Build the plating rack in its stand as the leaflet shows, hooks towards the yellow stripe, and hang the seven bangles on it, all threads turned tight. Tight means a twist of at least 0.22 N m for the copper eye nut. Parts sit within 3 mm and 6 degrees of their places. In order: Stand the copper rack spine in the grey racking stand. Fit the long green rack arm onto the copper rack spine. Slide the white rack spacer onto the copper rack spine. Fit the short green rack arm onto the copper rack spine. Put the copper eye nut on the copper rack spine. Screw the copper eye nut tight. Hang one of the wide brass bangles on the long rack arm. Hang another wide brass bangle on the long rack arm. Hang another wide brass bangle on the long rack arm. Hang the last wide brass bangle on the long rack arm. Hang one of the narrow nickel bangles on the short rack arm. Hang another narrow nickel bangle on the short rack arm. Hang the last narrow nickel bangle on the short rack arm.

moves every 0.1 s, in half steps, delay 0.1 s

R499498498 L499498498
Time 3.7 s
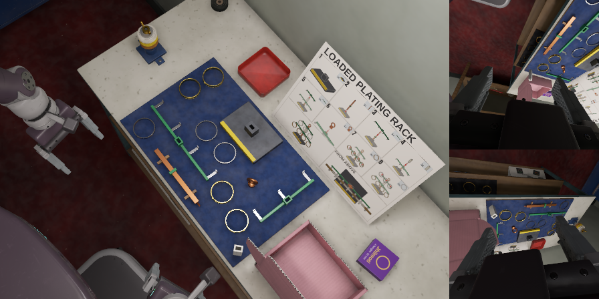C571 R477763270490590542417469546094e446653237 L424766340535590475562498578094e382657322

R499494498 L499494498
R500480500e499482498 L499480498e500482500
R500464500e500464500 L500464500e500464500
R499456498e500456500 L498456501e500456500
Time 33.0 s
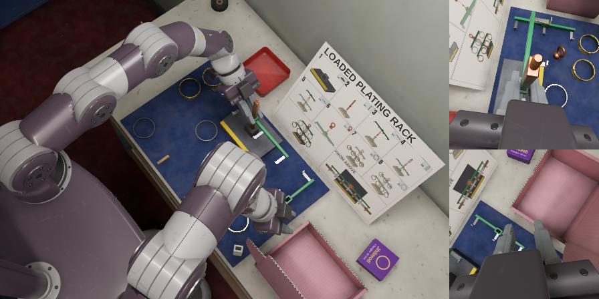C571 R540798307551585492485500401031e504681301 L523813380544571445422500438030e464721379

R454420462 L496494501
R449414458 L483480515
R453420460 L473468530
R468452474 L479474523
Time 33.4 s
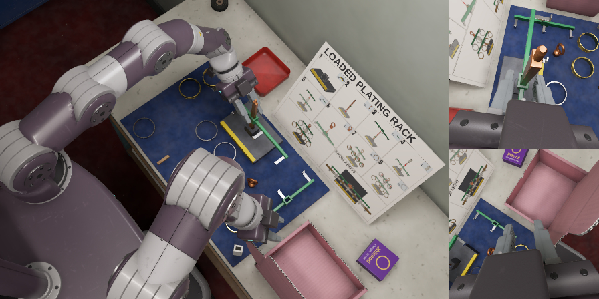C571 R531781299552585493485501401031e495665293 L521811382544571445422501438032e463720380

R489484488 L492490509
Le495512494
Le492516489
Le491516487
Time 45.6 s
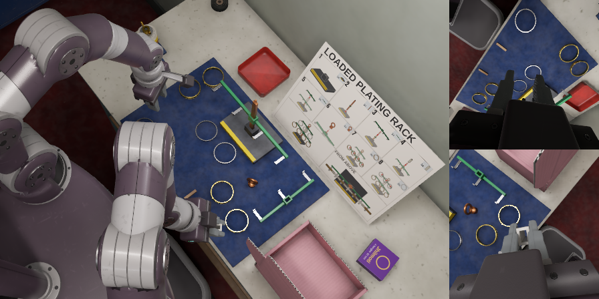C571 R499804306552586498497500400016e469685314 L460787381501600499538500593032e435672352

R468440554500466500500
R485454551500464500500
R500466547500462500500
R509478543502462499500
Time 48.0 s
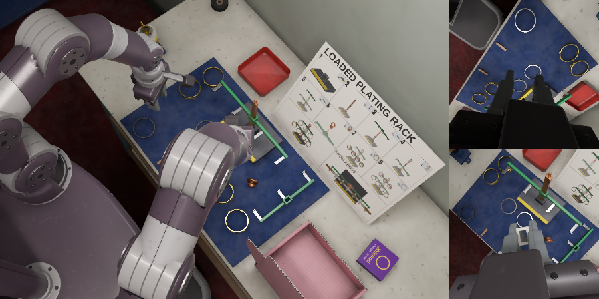C571 R506778360498586551600500504016e493667301 L461787381501600500538500593032e434672352

R512488533502462499500
R511486532500462500500
R513486531500462500500
R513488531500462500500
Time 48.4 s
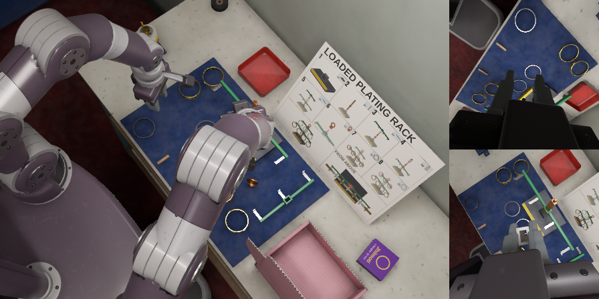C571 R508776368483586549595500532016e498670303 L461787381501600500538500593032e434672352

R514488532502462499500
R523488538502466499500
R530490540502472499500
R531494532500484500500
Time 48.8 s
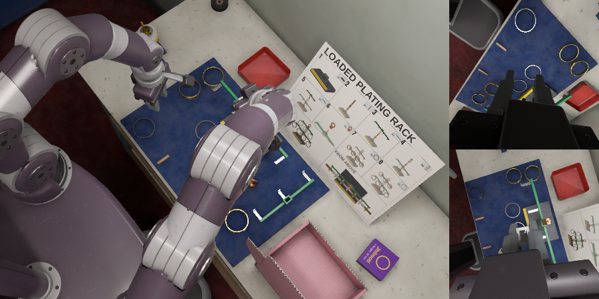C571 R512774376471586542582500557016e503677307 L461787381501600500538500593032e434672352

R525496521
R514496509
hold
L498498497
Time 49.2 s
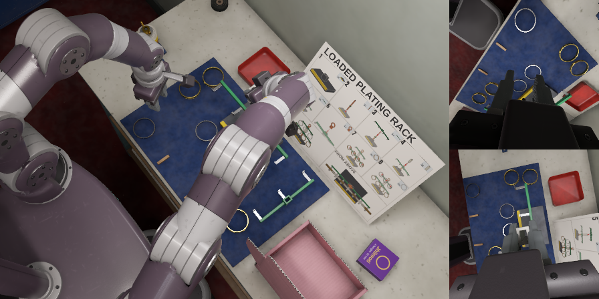C571 R518773381467586539578501563016e506684309 L461787381501600499538500593032e434672352

hold
R500500500
R506502508
R509504513502500499500
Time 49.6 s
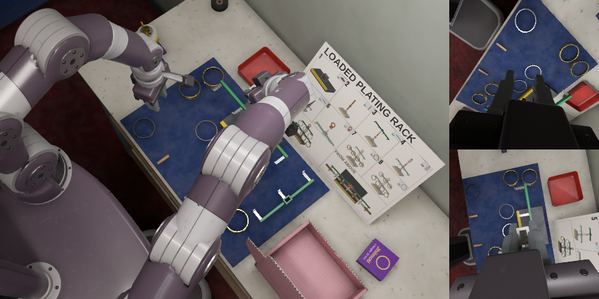C571 R518773381468586540578500563016e506684309 L460787381501600499538500593032e434672352

R508506511
R502510503
R500516497
R500522497
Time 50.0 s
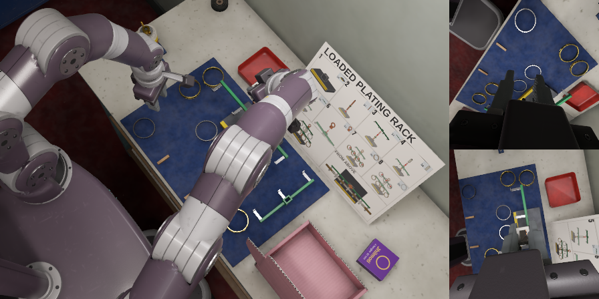C571 R519775384468586540578500563016e507687311 L461787381501600499538500593032e434672352

R500520497
R499514498
R499512498
R499510498
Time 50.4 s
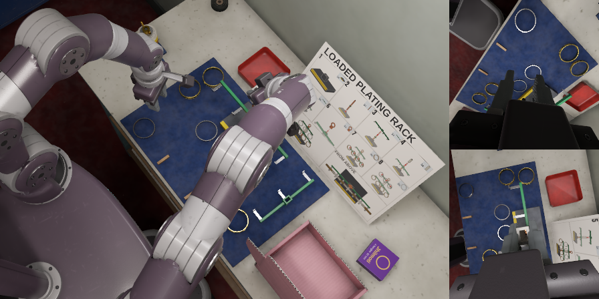C571 R519780384468586540578500563016e508690312 L461787381501600499538500593032e434672352

R499506496
hold
hold
hold
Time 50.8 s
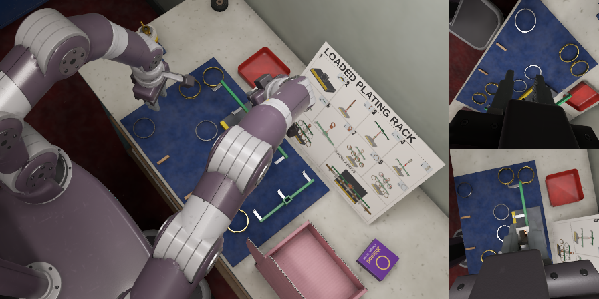C571 R519781384468586540578500563016e508691312 L460787381501600499538500593032e434672352

R499522498
R499548498
R500560497500500500500
R502558499
R500556497
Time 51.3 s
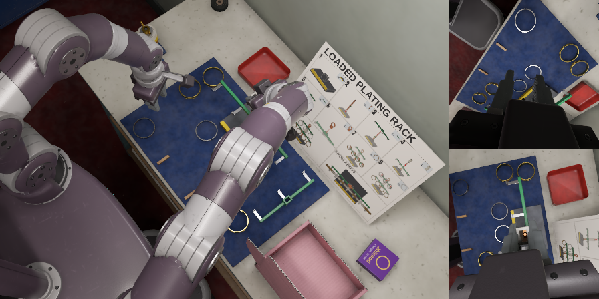C571 R519790384468586540578500563016e509697314 L460787381501600499538500593032e434672352

R499552496
R500538497
R499522498
hold
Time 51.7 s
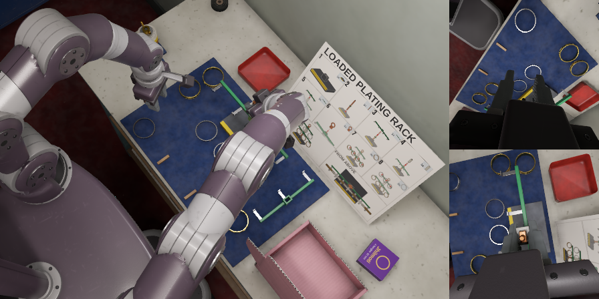C571 R520801384468586540578500563016e510706315 L460787381501600499538500593032e434672352

hold
hold
R500504497500500500516
hold
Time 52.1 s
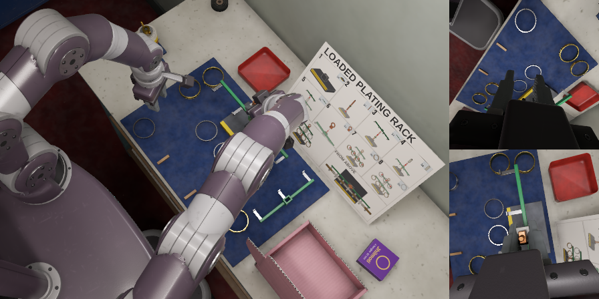C571 R519801384468586540578500563016e510707315 L460787381501600499538500593032e434672352

hold
hold
R501494494
R515488477
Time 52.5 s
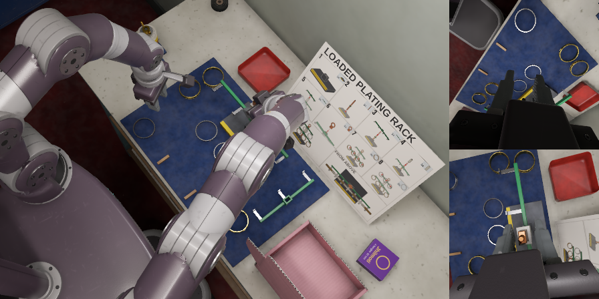C571 R520802384468586540578500563032e510707315 L461787381501600499538500593032e434672352

R532482456500502500500
R544484438500510500500
R549492429500518500500
R540502436502528499500
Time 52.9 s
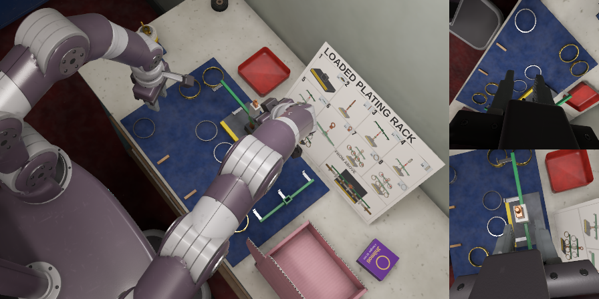C571 R525800376469586541580500560032e514701311 L460787381501600499538500593032e434672352

R527512445503534500500
R520516453503538500500
R518518454500538500500
R520518453500538500500
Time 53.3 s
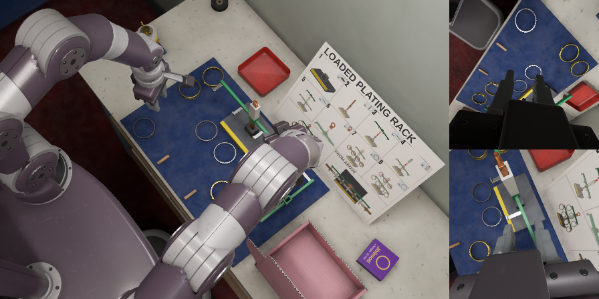C571 R532802364480585549592499539032e518695306 L461787381501600499538500593032e434672352

R519518451502538499500
R519518451503538500500
R520518453503538500500
R520518453502538499500
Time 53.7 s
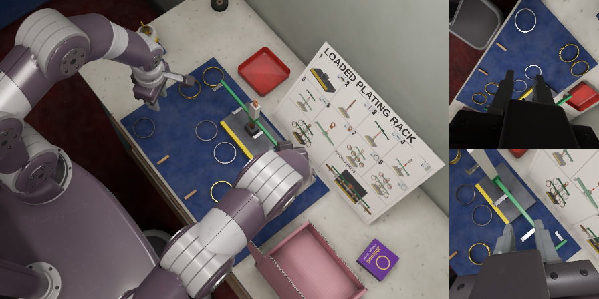C571 R537806355495584554599498512032e520694302 L461787381501600499538500593032e434672352

R520518453502538499500
R518518454503538500500
R518518454503538500500
R518520457502538499500
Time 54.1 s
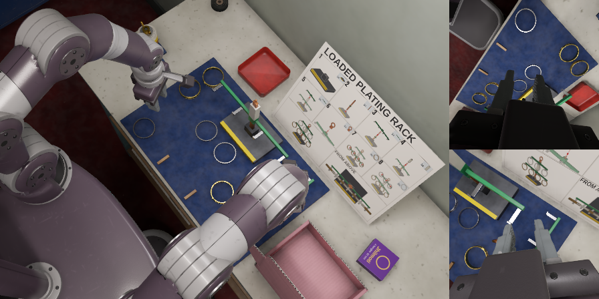C571 R541810345511583555599498484032e521695299 L461787381501600499538500593032e434672352

R519522461502538499500
R515526467503538500500
R511532472503538500500
R509538481503540500500
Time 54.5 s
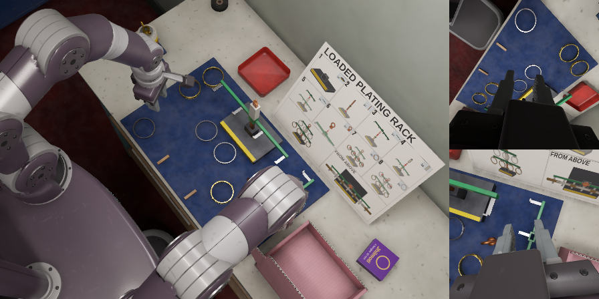C571 R545815337526582551590499457032e521699298 L461787381501600499538500593032e434672352

R508542487502540499500
R504546492502538499500
R502546496503536500500
R500538500503530500500
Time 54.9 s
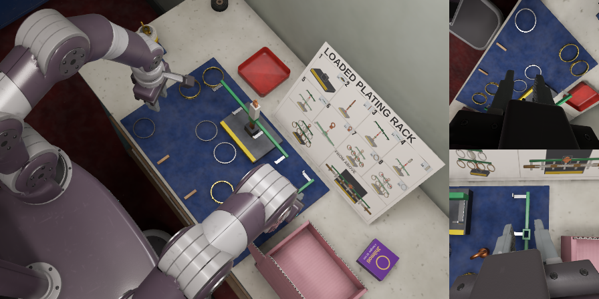C571 R547825333539582542574499433032e518708302 L461787381501600500538500593032e434672352

R500528500502520499500e501530534 Le500500500
R500514500502510499500
hold
hold
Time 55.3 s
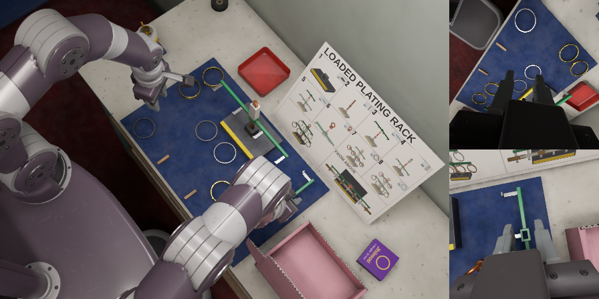C571 R548831333545581536563500422032e518715307 L461787381501600500538500593032e434672352

hold
hold
R499500498
R497510500500500500494
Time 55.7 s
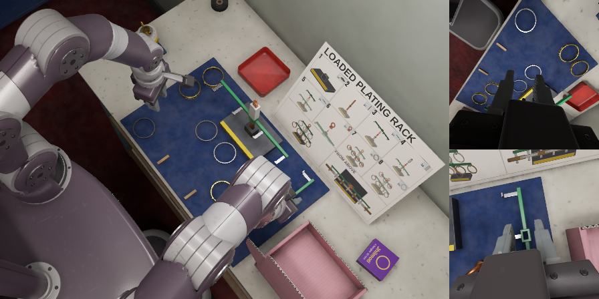C571 R548831333546581537563500422032e518715307 L461787381501600500538500593032e434672352

R496528501
R496536501
R496530498
R499522498
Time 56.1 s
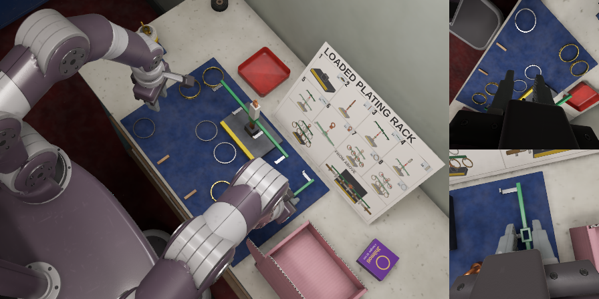C571 R547836333546581536563500422026e517720308 L461787381501600499538500593032e434672352

R500518497
R500512497
R499504498
hold
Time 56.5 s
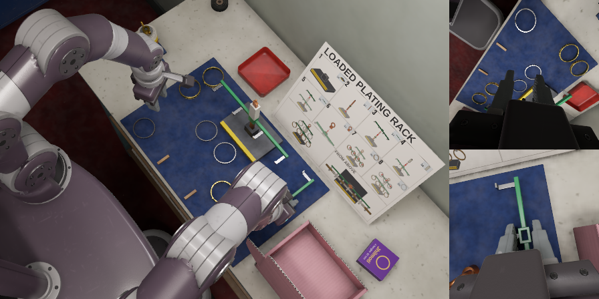C571 R547841333546581536563500422026e517724308 L461787381501600499538500593032e434672352

R499498498498500501474
R499498498
hold
hold
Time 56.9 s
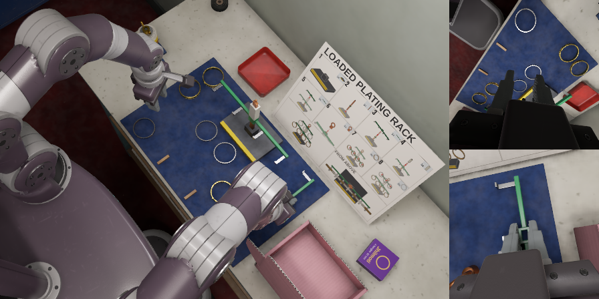C571 R547841333545582536563500422016e517724308 L461787381501600499538500593032e434672352

hold
hold
R499472498500498500500
R499442498500496500500
R497418500500486500500
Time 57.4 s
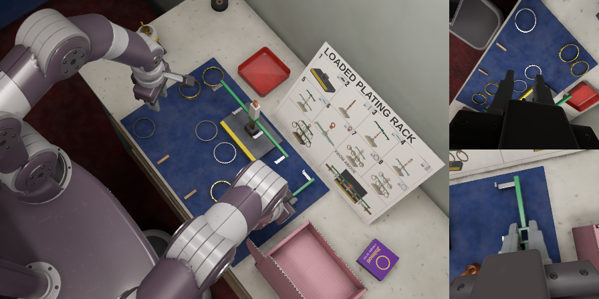C571 R547837333545582536563500423016e517722308 L461787381501600499538500593032e434672352

R496406501500474500500
R497400502500468500500
R497402500500464500500
R497404500502462499500
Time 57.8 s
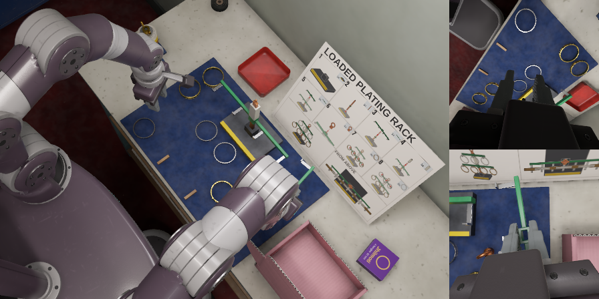C571 R546818334537582544577500436016e519704304 L461787381501600499538500593032e434672352

R496406501500462500500
R494406502500464500500
R496404501500464500500
R494404502500462500500
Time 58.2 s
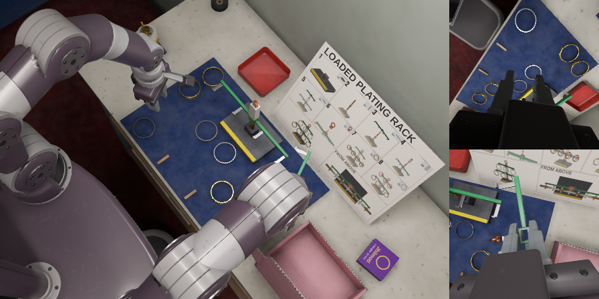C571 R545798334524581553591500459016e520685295 L461787381501600499538500593032e434672352

R494408505500462500500
R487422512500462500500
R482436523500462500500
R475454536500464500500
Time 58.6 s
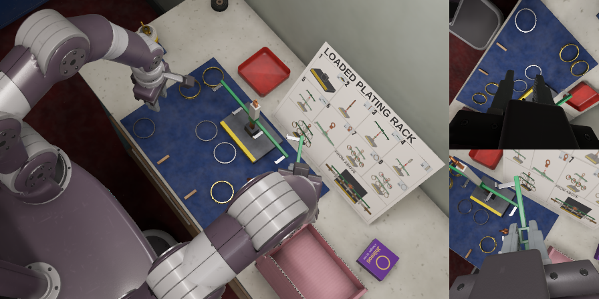C571 R543780337509582557599500485016e517670287 L461787381501600499538500593032e434672352

R466470548500464500500
R459486562502462499500
R453500572502462499500
R450508577502464499500
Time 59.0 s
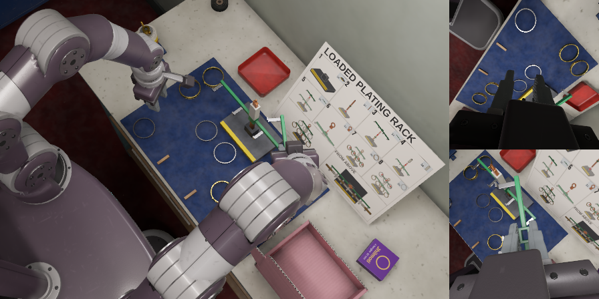C571 R536776348493582557599500513016e514668289 L461787381501600500538500593032e434672352

R448510578500464500500
R448510578500464500500
R448510578503464500500
R450510577503464500500
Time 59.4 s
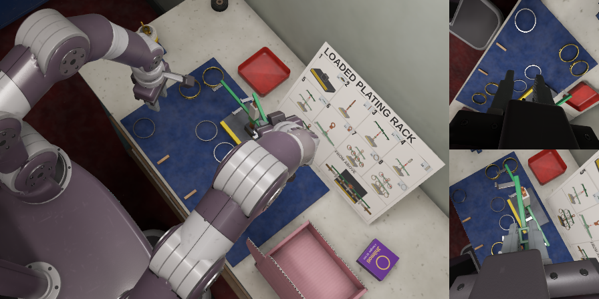C571 R525779365478582553592500539016e511675299 L461787381501600500538500593032e434672352

R451510576503464500500
R470508574503470500500
R490506567503478500500
R509502546503488500500
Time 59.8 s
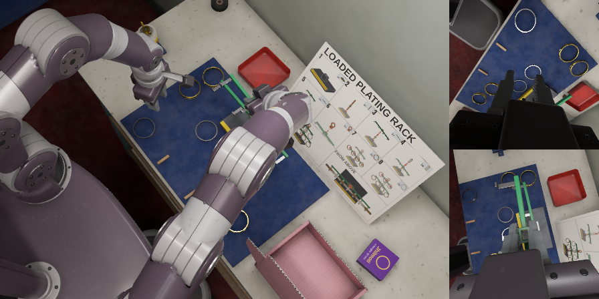C571 R517781381465582546580500560016e509686309 L460787381501600500538500593032e434672352

R517498527
R514496509502500499500
hold
hold
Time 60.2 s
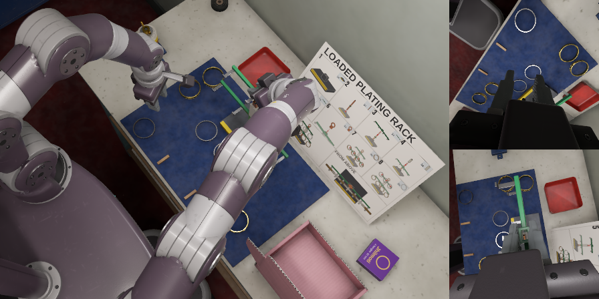C571 R520782387464582545578500563016e510695312 L461787381501600499538500593032e434672352

hold
R497500490
R496502481
R495504484
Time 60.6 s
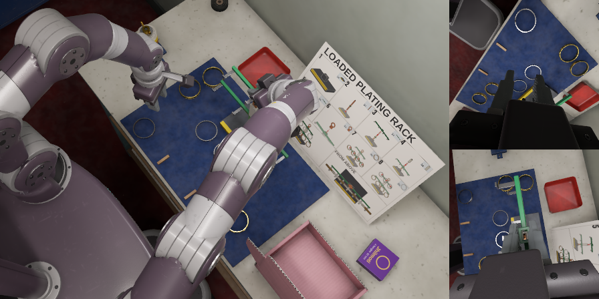C571 R520782386464582545578499563016e510694312 L460787381501600499538500593032e434672352

R497508490
R499516496
R499522498501500502500
R499520498
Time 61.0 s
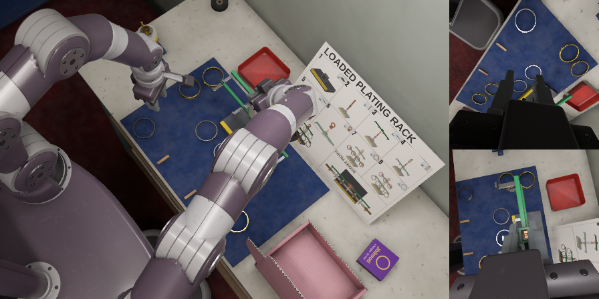C571 R519785384464582545578500563016e510694312 L460787381501600499538500593032e434672352

R500514497
R500510497
R499510496
R498506497
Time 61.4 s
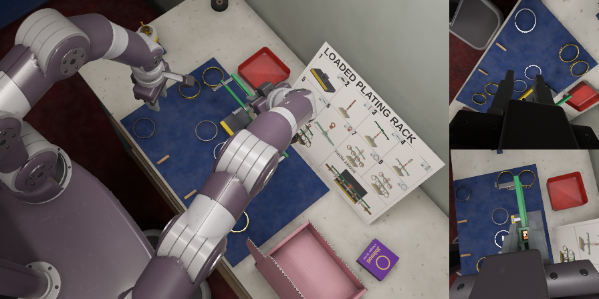C571 R519789384463581545578500563016e511697313 L461787381501600499538500593032e434672352

hold
hold
hold
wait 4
R499506496
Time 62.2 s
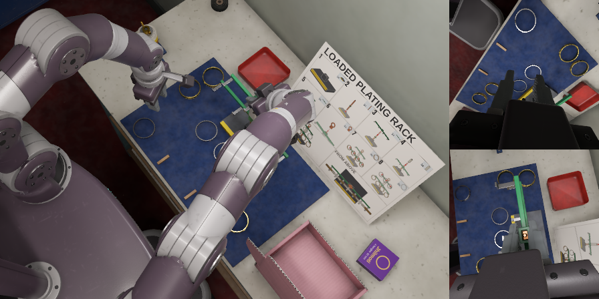C571 R519789384464581545578500563016e511698313 L461787381501600499538500593032e434672352

R499514496
R500514497
R499508498
R498504497
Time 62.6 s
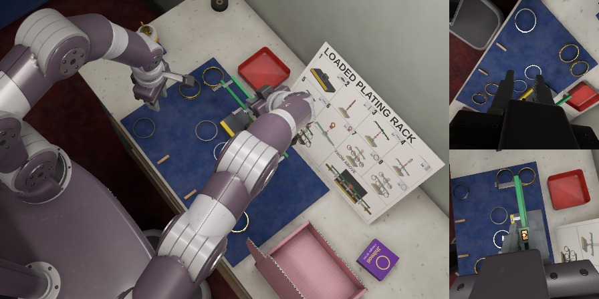C571 R519792384463581545578500563016e511700313 L461787381501600499538500593032e434672352

hold
hold
hold
R500502497500500500515
hold
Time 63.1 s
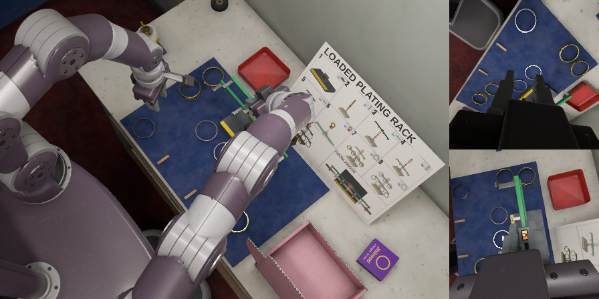C571 R519792384464581545578500563016e511700313 L460787381501600499538500593032e434672352

hold
hold
R501496494
R513484481
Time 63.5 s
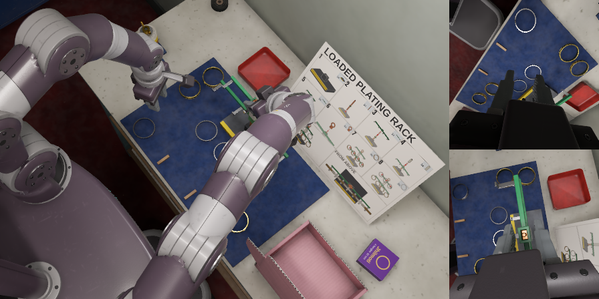C571 R519792384463581545578500563031e511700313 L461787381501600499538500593032e434672352

R526468461500502500540
R534456442500508500540
R537456428502516499540
R530464426503526500518
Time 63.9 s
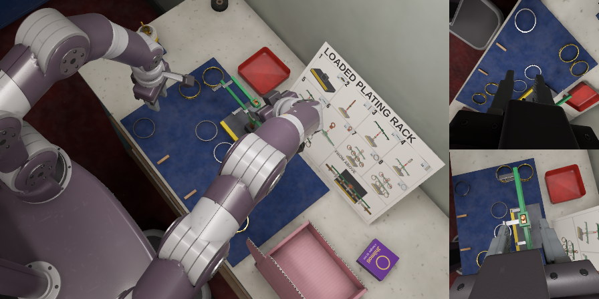C571 R524787377465581547580500561062e514693309 L461787381501600499538500593032e434672352

R519476429501534502500 L501500494
R515482432501536502500 L516512481
R513482433503538500500 L533526463
R513482431503538500500 L550538446
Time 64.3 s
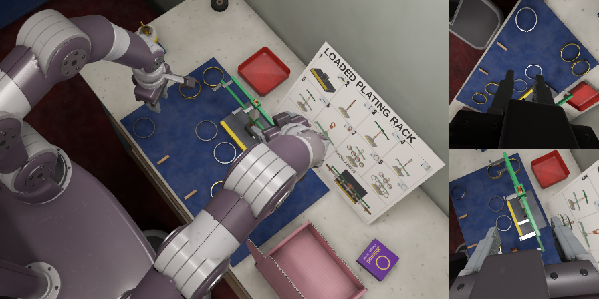C571 R529781363476580555591499541080e515679299 L462789380501600499538500593032e435673352

R515484429501536502500 L560546433502500499500
R513484431501536502500 L564550428
R513484431501538502500 L567550429
R512484432503538500500 L571550435
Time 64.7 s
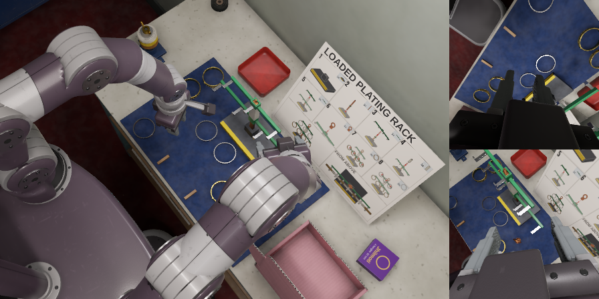C571 R533777349493578562599499514080e514670291 L474798367500600500538500593032e446679348

R511484434503536500500 L577550443
R512484439503536500500 L583548451
R512484442503538500500 L588546458
R511486444503538500500 L592544462
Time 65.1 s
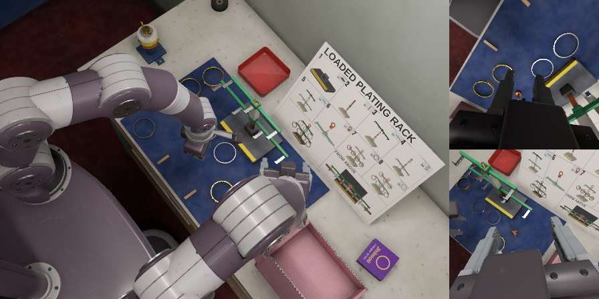C571 R536774335510577563599499486080e511664283 L490809355500600501538500593032e459690343

R511486447503538500500 L592544467
R511486447504538499500 L593544468
R510486450504538499500 L590542471
R510488450503538498500 L571534478
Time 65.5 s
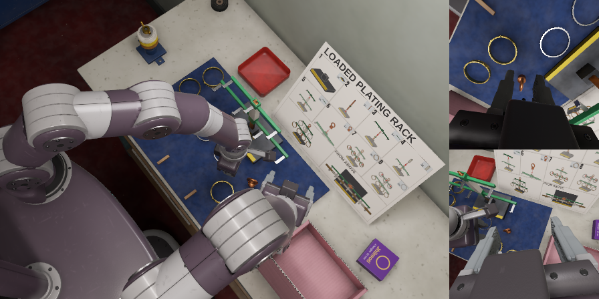C571 R539771323527575560591500459080e508660277 L510819348499600500538500593032e471705338

R508488454503536498500 L547524486
R505490464502528499500 L521512492
R502496476502520499500
R501498487
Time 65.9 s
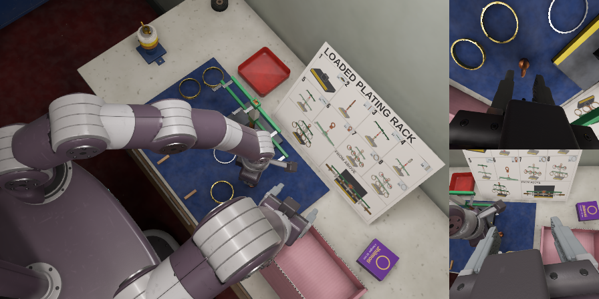C571 R541769314542573553578500438080e505658275 L521825344500600500538500593032e476715336

hold
hold
hold
hold
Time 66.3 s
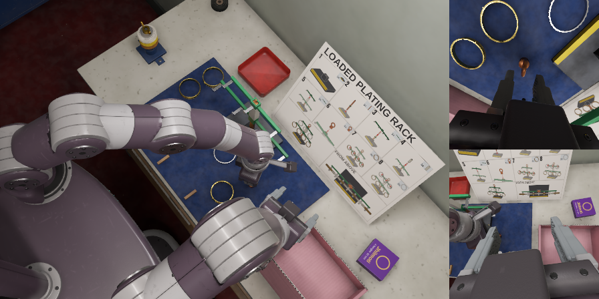C571 R542769312545573552575500434080e505658275 L521825344501600500538500593032e476714336

R496498501
R495498504 L498498501
R495498504
hold
hold
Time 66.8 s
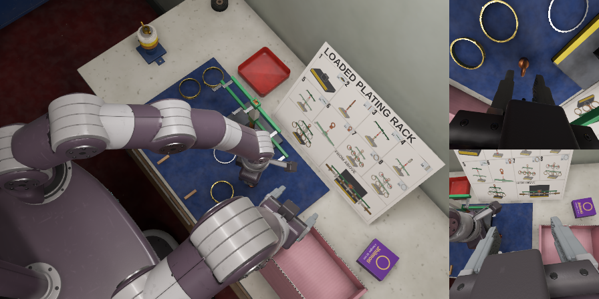C571 R541769313545573552575500434080e505658275 L521825344501600500538500593032e476714336

L499520498500502500490
L500544497498504501500
R498500501 L500558497
L500556500500500500500
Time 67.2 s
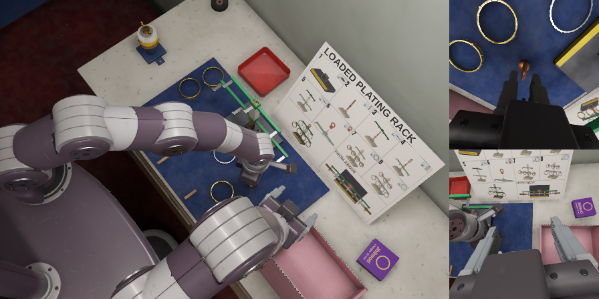C571 R541769313545573552575500434080e505658275 L521830344500600500539500592022e477719336

L497542500
L497524500
L497510500
hold
